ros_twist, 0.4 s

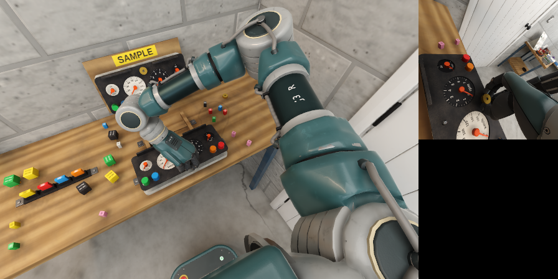R 400 -83 67, 0 0 -100, -75 -67 0, 22, tips 15 29 124, 24 66 125, 6 65 126, -10 40 66, -21 39 59. Base. Camera 119 -33 587, 51 -24 -82, -43 -90 0

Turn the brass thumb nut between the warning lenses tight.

twist: {linear: {x: 0.000, y: -0.002, z: -0.001}, angular: {x: -0.01, y: -0.02, z: -0.45}}
gripper: {position: 0.004}
thumb: {thumb_x: 0.001, thumb_y: 0.016, thumb_z: -0.005}
index: {index_x: -0.003, index_y: -0.007, index_z: -0.002}
middle: {middle_x: 0.000, middle_y: -0.008, middle_z: -0.003}
ring: {ring_x: 0.000, ring_y: 0.000, ring_z: -0.011}
little: {little_x: 0.002, little_y: 0.000, little_z: -0.010}
cmd_vel: {linear: {x: 0.000, y: 0.000}, angular: {z: 0.000}}
